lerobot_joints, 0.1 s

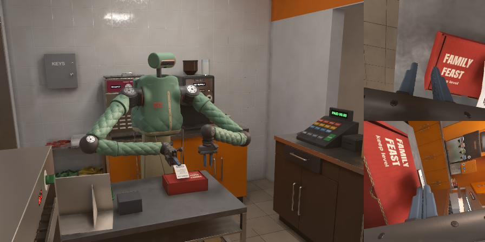R joints 60 38 -105 131 -25 -87 11, 612 -25 138, 95 17 -27, 28 -1 96, 0. L joints 44 36 -51 114 58 -110 57, 682 143 144, 0 0 -100, -4 -100 0, 26. Torso joints 849. Base. Camera 2336 -548 775, -93 30 -19, 31 95 -2
{"right_j1.pos": 60.4, "right_j2.pos": 38.5, "right_j3.pos": -104.9, "right_j4.pos": 131.1, "right_j5.pos": -24.8, "right_j6.pos": -86.7, "right_j7.pos": 10.9, "right_grip.pos": 0, "left_j1.pos": 44.1, "left_j2.pos": 35.8, "left_j3.pos": -50.9, "left_j4.pos": 113.7, "left_j5.pos": 58.2, "left_j6.pos": -109.7, "left_j7.pos": 57.2, "left_grip.pos": 24, "t1.pos": 848.7, "forward.pos": 0.0, "left.pos": 0.0, "turn_left.pos": 0.0}

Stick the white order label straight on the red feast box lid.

{"right_j1.pos": 59.3, "right_j2.pos": 38.2, "right_j3.pos": -105.8, "right_j4.pos": 130.1, "right_j5.pos": -26.4, "right_j6.pos": -86.5, "right_j7.pos": 11.7, "right_grip.pos": 0, "left_j1.pos": 51.0, "left_j2.pos": 33.1, "left_j3.pos": -60.4, "left_j4.pos": 111.3, "left_j5.pos": 61.0, "left_j6.pos": -105.5, "left_j7.pos": 62.8, "left_grip.pos": 24, "t1.pos": 849.4, "forward.pos": -0.1, "left.pos": 0.0, "turn_left.pos": 0.0}
